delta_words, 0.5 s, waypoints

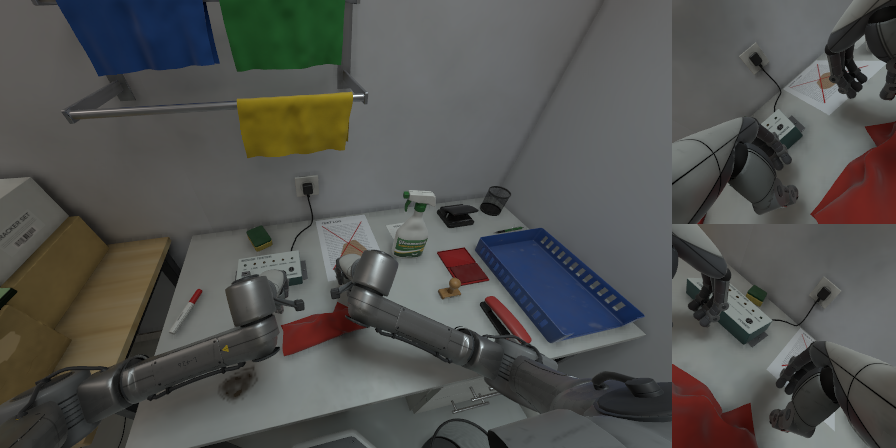R 30 612 391, 0 100 0, -33 0 94, 30, tips 15 28 135, 25 74 135, 6 74 136, -11 74 131. L -148 613 345, 0 100 0, 6 0 -100, 29, tips 15 -28 134, 25 -74 135, 7 -74 135, -11 -74 131. Base. Head -11 43. Camera 1412, 0 68 73, 100 0 0

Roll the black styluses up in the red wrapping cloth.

R down 22 near 48 tipnear 14 ccw 4 tipright 5 open 25t498487499i500513500m500513500r500513500 L right 24 down 22 near 68 tipnear 15 cw 4 open 26t497513500i500487500m500487500r500486500 B500500500
